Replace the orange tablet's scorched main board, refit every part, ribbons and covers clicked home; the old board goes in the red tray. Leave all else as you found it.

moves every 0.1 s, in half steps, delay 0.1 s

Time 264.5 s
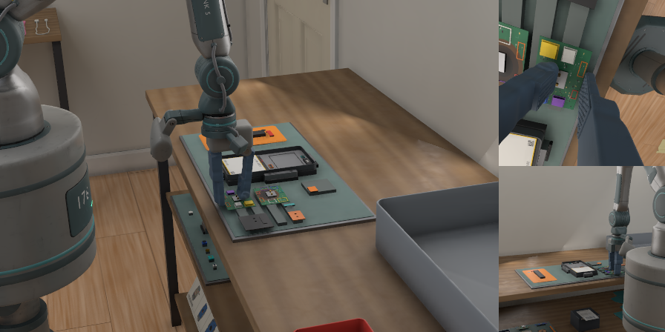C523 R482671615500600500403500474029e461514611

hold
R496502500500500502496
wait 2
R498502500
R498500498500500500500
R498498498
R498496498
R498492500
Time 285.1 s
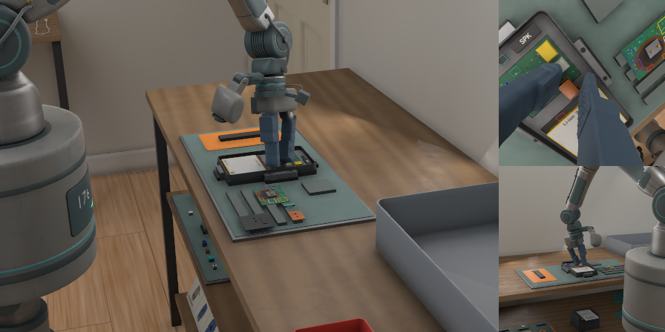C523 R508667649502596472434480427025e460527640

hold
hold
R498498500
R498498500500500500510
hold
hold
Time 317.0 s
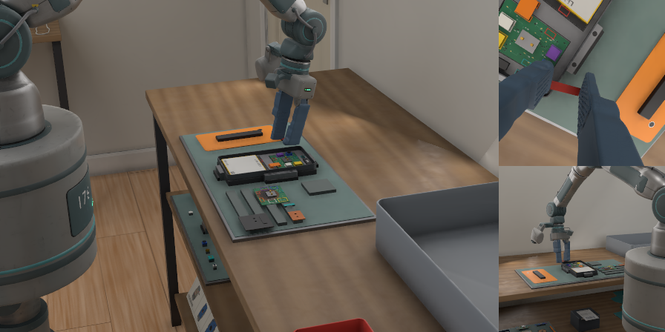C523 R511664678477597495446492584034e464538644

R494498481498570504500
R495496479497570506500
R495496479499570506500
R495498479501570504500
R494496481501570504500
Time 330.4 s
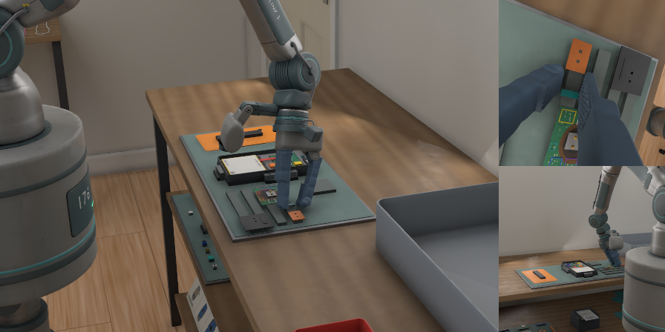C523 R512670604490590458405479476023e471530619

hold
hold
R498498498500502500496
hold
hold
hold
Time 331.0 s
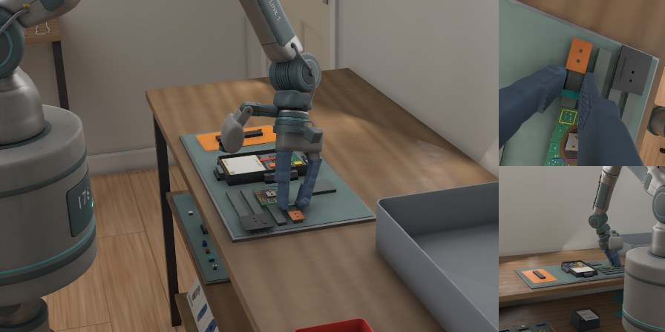C523 R512670604490590458405479477020e471530619

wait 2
R498496498
R498492498
R498490500
R498488500
R498484498
R498480500
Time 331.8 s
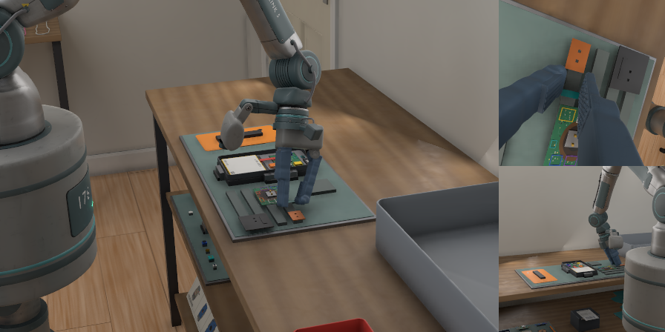C523 R512669604490590459405479477020e471529619

R499474512500512498500
R501472526500528500500
R503480543500546500500
R505492555500560500500
R506498561502566500500
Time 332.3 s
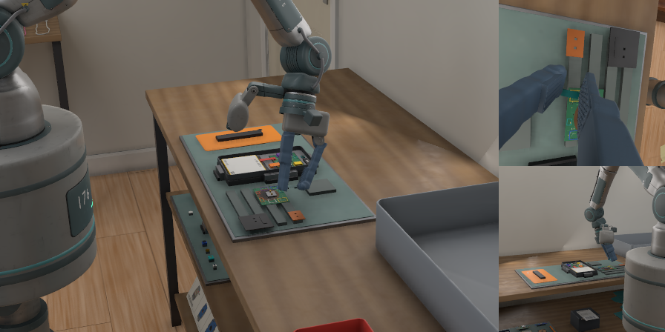C523 R513663609483590461402480496020e470528620

R506498563502568500500
R504498563502568500500
R504500563502566500500
R504498563500566500500
R506498563500568498500
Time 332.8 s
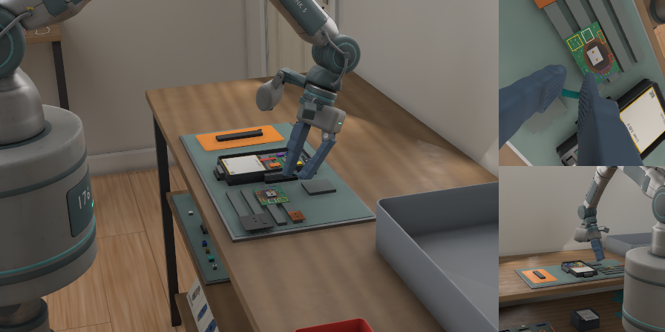C523 R515664629462590481423479560020e474537622

R506498561502568498500
R504498561502566498500
R504498561502566500500
R506498563502568500500
R506498561502568498500
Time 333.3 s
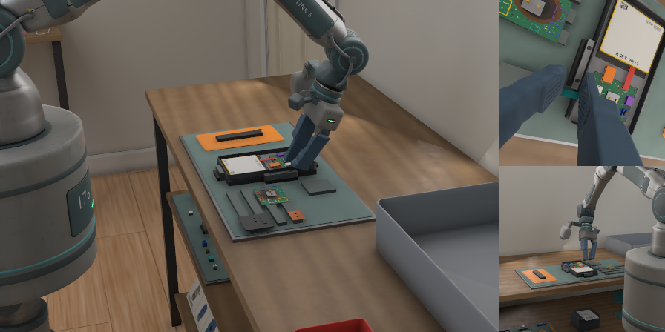C523 R517664646458591507473480594020e476541622

R504496561502566498500
R504496561502566498500
R505498559502562498500
R504498549502552498500
R503498537502542498500
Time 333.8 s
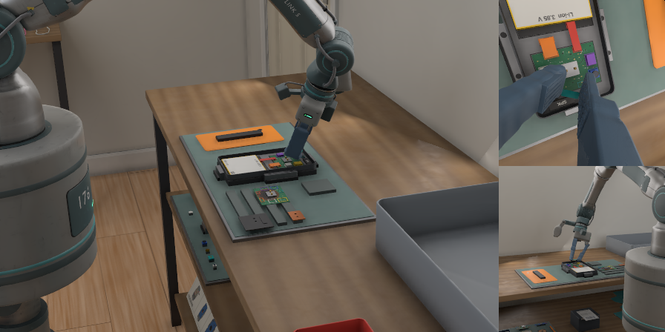C523 R519664662469591529527479594020e474538624

R503502523500528498500
R499506512500514500500
hold
hold
R498496498500500498500
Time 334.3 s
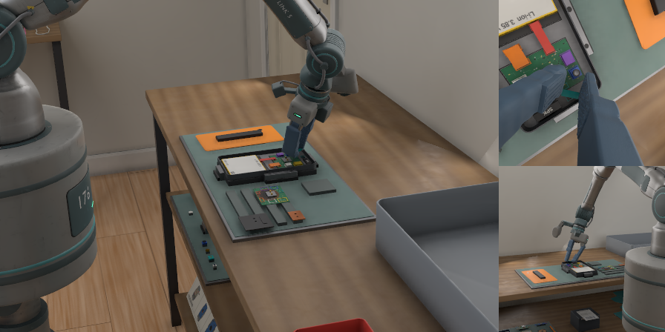C523 R519665668477591535548479585020e473537625

hold
hold
R498500498500500504500
R499502496497498506500
R499506496497496508500
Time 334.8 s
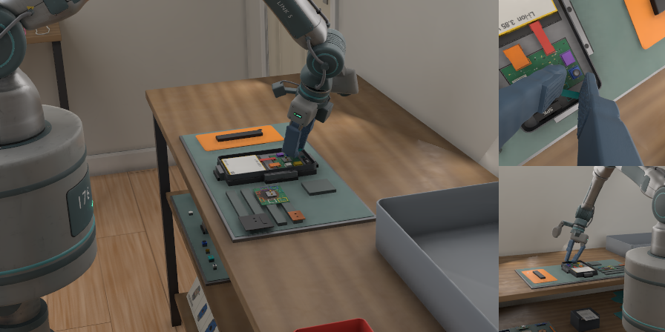C523 R519665668476591535549480585020e473537625

R496508498497498508500
R496508498
R498502500
R498500500500498500500
hold
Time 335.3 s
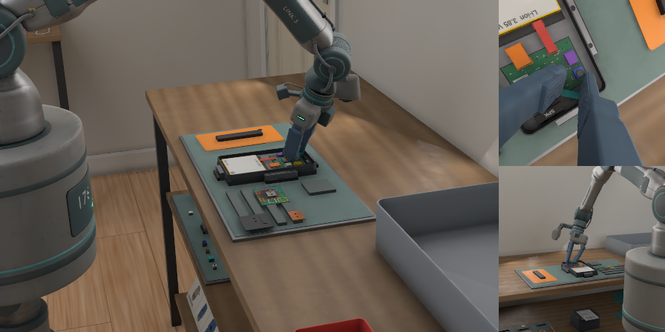C523 R519667668472590533548484586020e474541626

R498500500500500500500
hold
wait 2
R498498500500500500503
hold
hold
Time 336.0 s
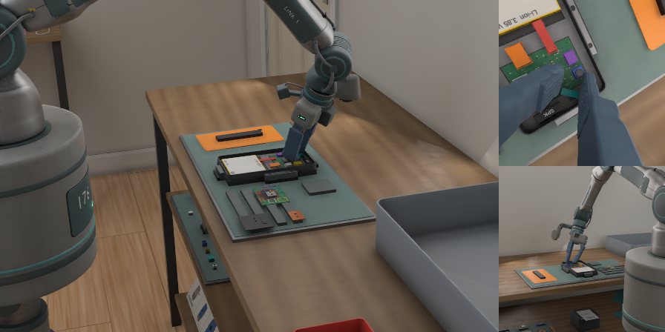C523 R520667668471590532548485587023e474541626

hold
hold
hold
hold
R496494498
R496488498
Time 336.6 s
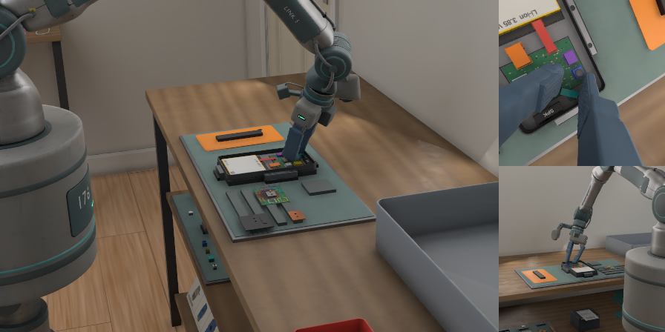C523 R520667668471590532548484587023e474541626

R498484498500498498500
R500482498500494498500
R500486498497480496500
R500490496493466493500
R499494494491452489500
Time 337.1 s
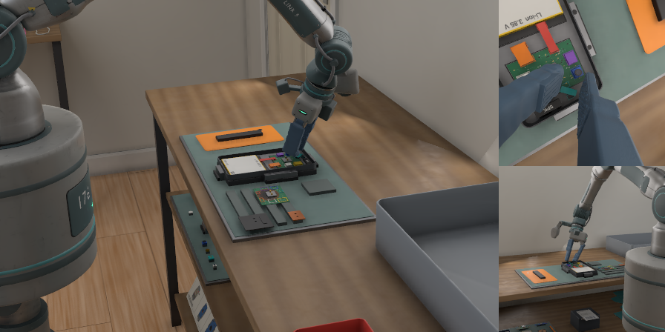C523 R520664668471591531544484588023e473539627

R501496492490440485500
R501498490490436483500
R501496490492436481500
R501496490496436481500
R501496490498436482500
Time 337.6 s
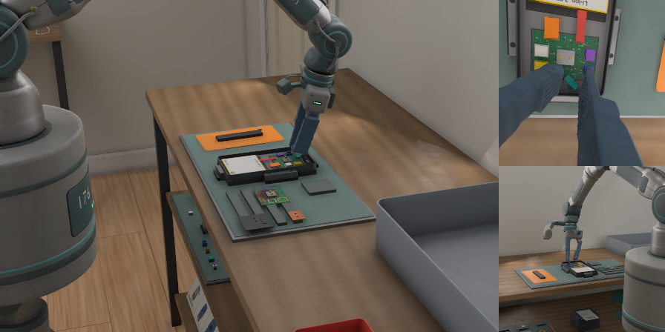C523 R520664666473596508493490599023e471539633

R503498490500436480500
R503496492502436480500
R501496492504438482500
R501498492506442485500
R501500492506450487500
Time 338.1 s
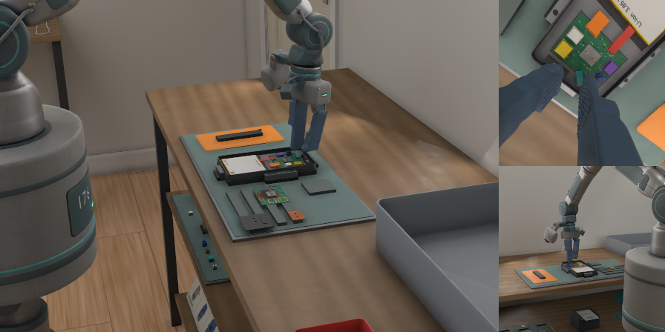C523 R522664664492600496431497573023e466532636

R501500494505462489500
R499506496505478495500
R499510496502490498500
R498508498
hold
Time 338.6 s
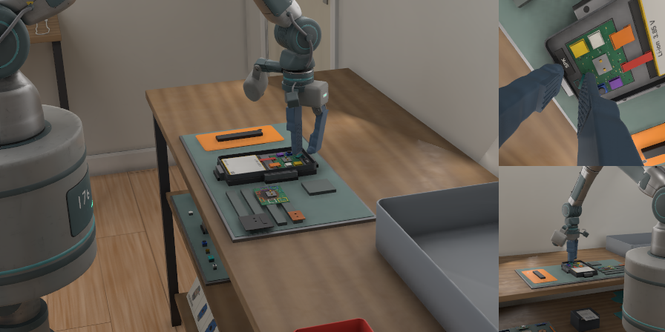C523 R522666663500600499412501548023e465530635

hold
R498496498
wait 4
R498496498
hold
hold
R498498498
R498500498
R498502498
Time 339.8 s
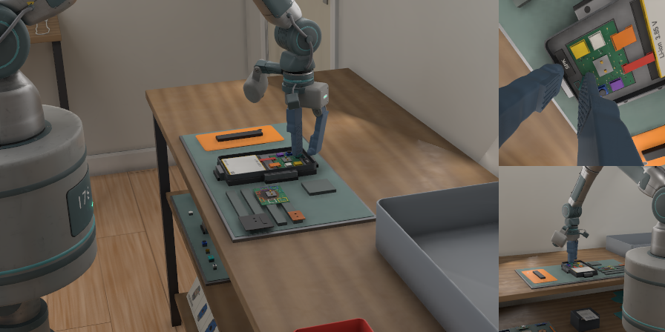C523 R522666663500600499412501548023e465530635

R498504498500498500500
R498504500
R498500500500502500500
R498500498500506500500
R498500498500512500500
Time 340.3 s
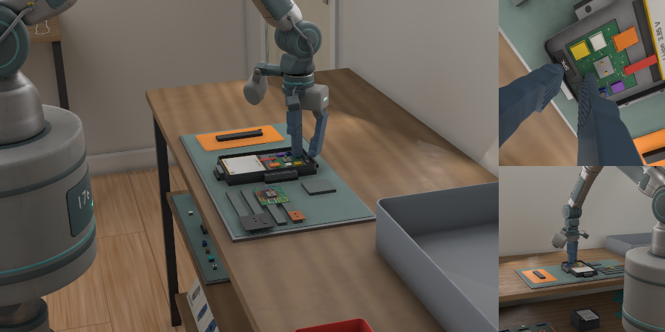C523 R522667663500600499412500548023e465531636

R498500498502520500500
R496500498502528498500
R496500498500534498500
R496500500500536500500
R496500500500536500500
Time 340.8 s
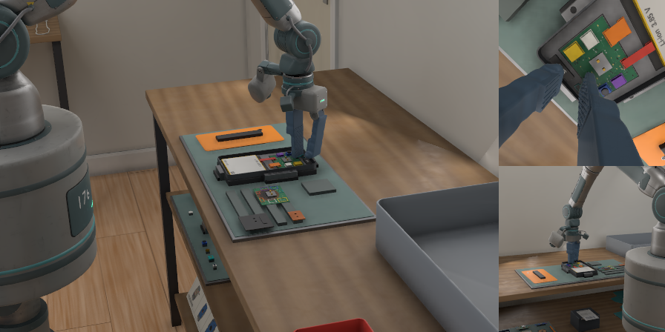C523 R522667663501600500424501565023e465531635

R496500500500538500500
R496500500500538500500
R496500500500536500500
R496500500500534500500
R498500500500530500500
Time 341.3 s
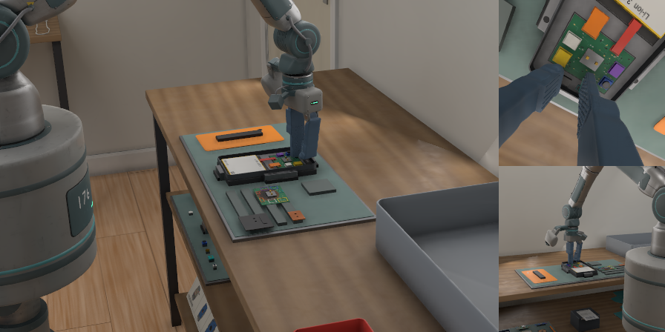C523 R521667663500600499451501587023e465531636

R498500500500526500500
R498500498502522500500
R498500498502518498500
R498500500500512498500
R498498500500506500500
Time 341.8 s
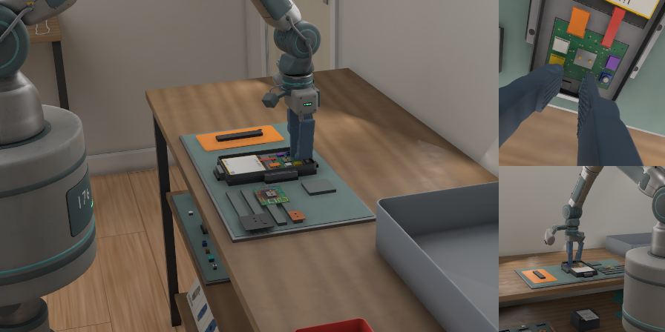C523 R521667663500600500472500596023e465530635

hold
hold
hold
R498500498500502500500
R498502498
R498504498500502500500
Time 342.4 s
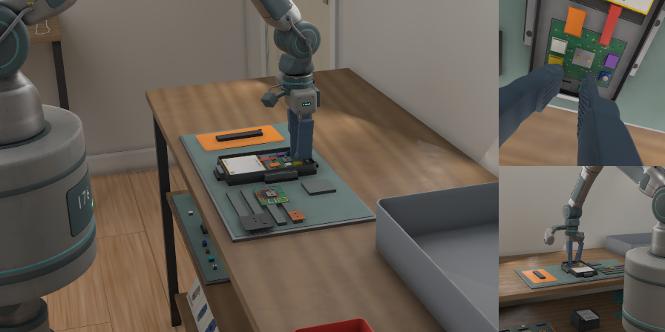C523 R521667663500600500475500597023e465531636

R498508498
R496512498
R496514498
R496516498
R496518498
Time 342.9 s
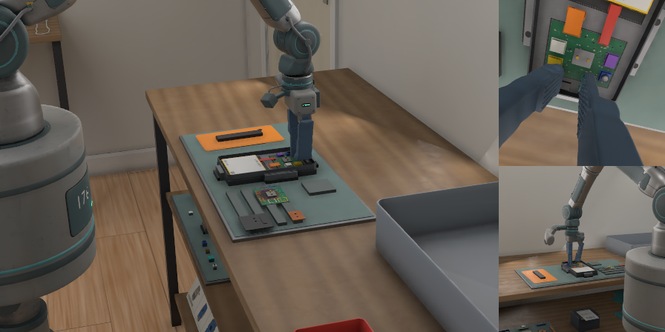C523 R521668663500600500476500597023e465531636

R496520498
hold
R496514498
R498508498
R498504498
R498500498
hold
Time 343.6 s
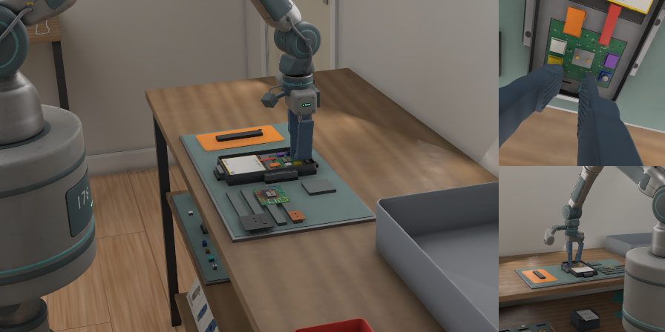C523 R521668663500600500476500597023e465531636

hold
R493492493
R484484486
R463484471
R449490457500498500500
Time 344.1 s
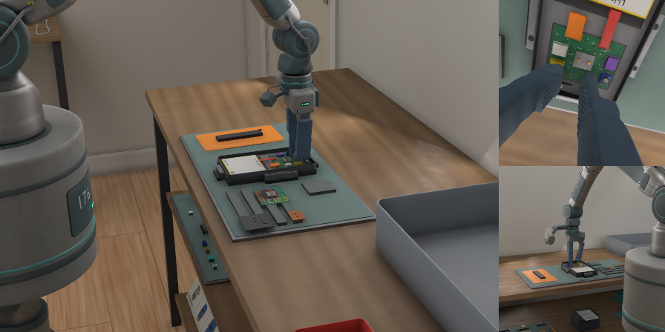C523 R521667662500600500476500597023e464529635

R449496457
R458500465
R472504478
R487504490
R495504495
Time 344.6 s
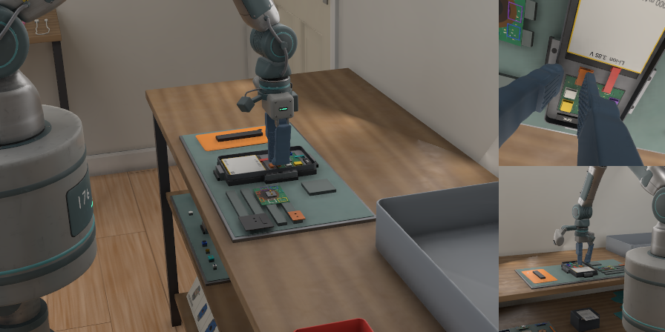C523 R509666653500600500475500597023e461522631

R496504498
R498504498
R498502500
hold
hold
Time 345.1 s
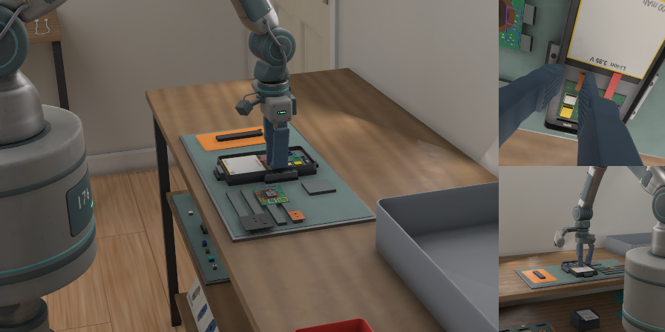C523 R508668652500600500475500597023e462523631

R498504500
R498508500
R498512498
R498514498
R498518498
hold
R498514500
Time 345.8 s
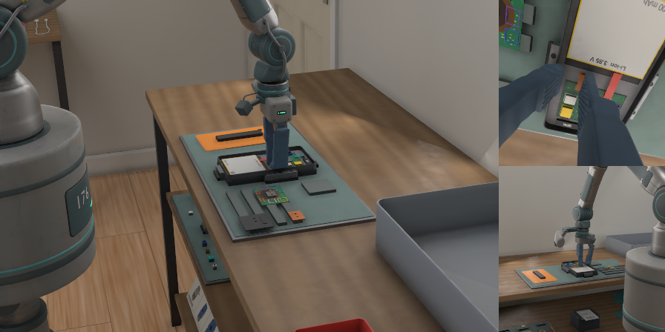C523 R508668652500600500475500597023e462523631

R498510500
R498504500
R498500500
hold
hold
R498488498500498498500
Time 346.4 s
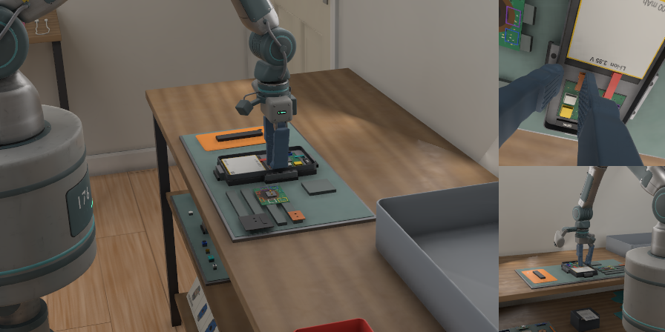C523 R508668652500600500475500597023e462523631

R499478492502492498506
R502476470504476497500
R503484446508460497500
R505490430512446498500
R506496420512438498500
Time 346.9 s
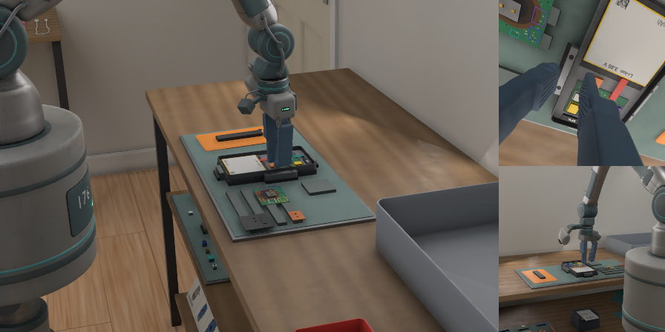C523 R509664648501600502463499593028e461519626

R506498416512434500500
R506498416514432502500
R506498418514432504500
R506498418513432506496
R504498418511434507500
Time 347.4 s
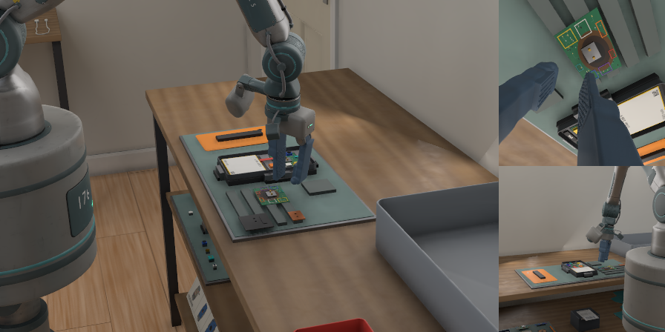C523 R511664624495599516414487550029e466518607

R504498416509434507500
R506498420509436507500
R505500426507442509500
R503508442503454508500
R501516458501466506500
